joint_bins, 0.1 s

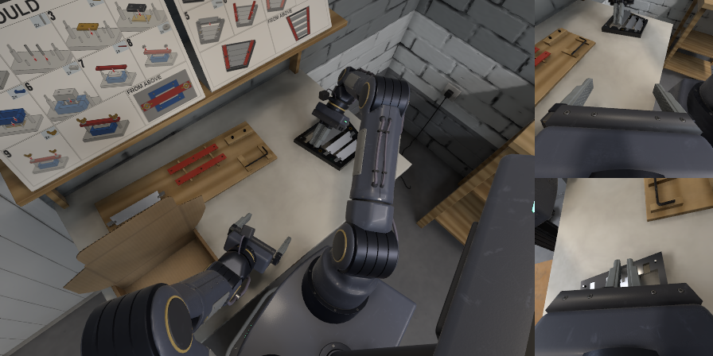R joints 58 50 -5 60 18 95 -135, 340 -527 868, 2 74 -67, 94 -24 -24, 11. L joints -37 43 0 132 126 34 5, 279 -157 949, 4 -84 -54, -100 -6 1, 110. Torso joints 527. Base. Camera 138 99 1755, 25 -41 -88, -82 -58 4

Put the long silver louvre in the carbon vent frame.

128 128 128 128 128 128 128 0 128 128 128 128 128 128 128 255 128 128 128 128
